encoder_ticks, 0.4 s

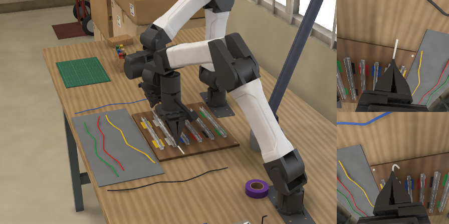R joints 19 -4 127 57 94 -77, 291 -275 39, 1 -6 -100, -99 -11 0, 0. L joints 61 38 73 72 92 -24, 267 -21 37, 0 6 -100, 100 8 1, 0. Camera 591 1335 862, -19 -87 -46, -97 23 -2
2268,2005,3498,2699,3112,1172,0,2738,2482,2874,2868,3091,1770,0

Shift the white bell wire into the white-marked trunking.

2272,2019,3529,2653,3113,1177,0,2741,2485,2906,2832,3091,1772,0
